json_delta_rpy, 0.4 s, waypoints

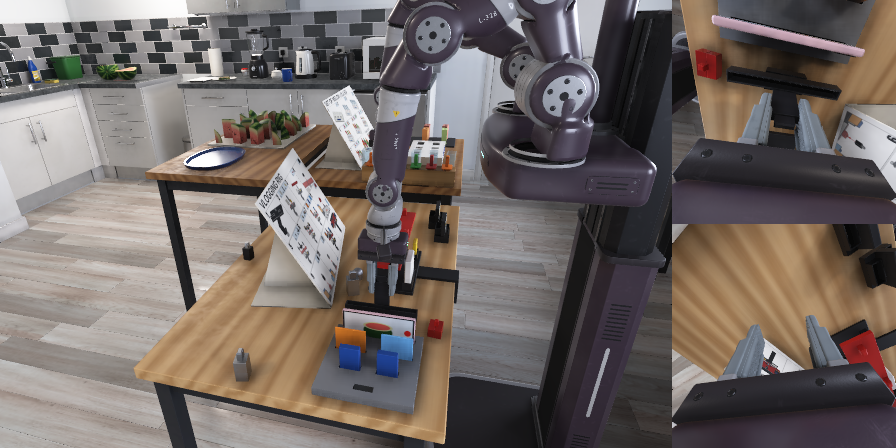R 408 -276 181, 0 1 -100, -92 40 0, 52. L 332 216 93, 0 0 -100, 100 0 0, 31. Base. Camera 205 971 607, 26 -86 -43, -96 -27 -3

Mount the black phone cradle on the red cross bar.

{"right": {"position": {"x": -0.3, "y": -0.2, "z": 0.1}, "rotation": {"roll": 0.0, "pitch": -0.1, "yaw": 0.0}}, "left": {"position": {"x": -13.3, "y": -17.2, "z": 80.8}, "rotation": {"roll": -0.4, "pitch": 4.9, "yaw": 0.8}, "grip": 0.01}, "base": {"forward": 0.1, "left": 0.0, "turn_left": 0.0}}
